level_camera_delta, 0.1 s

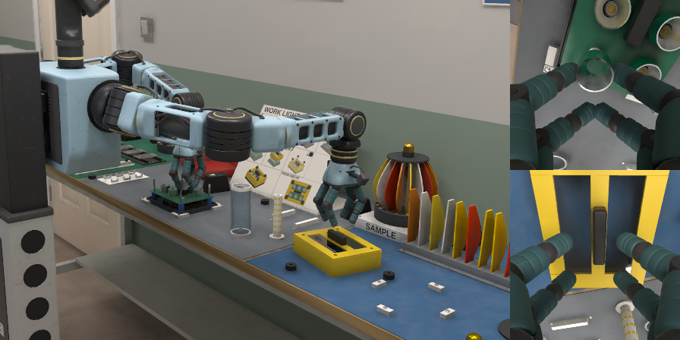R 204 500 1457, -2 100 1, -89 -1 -46, 34, tips 19 -25 131, 19 25 131, -19 25 131, -19 -25 130. L -173 521 1776, 0 100 0, 49 0 87, 22, tips 19 19 131, 19 -20 131, -19 -6 127, -19 6 127. Base. Camera 604, 1 26 97, 100 -2 0

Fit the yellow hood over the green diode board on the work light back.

R505504495499500499499t500500500i500500500m500500500r500500500 L500500500500500500485t500487496i500522492m500508496r500492496 B500500500
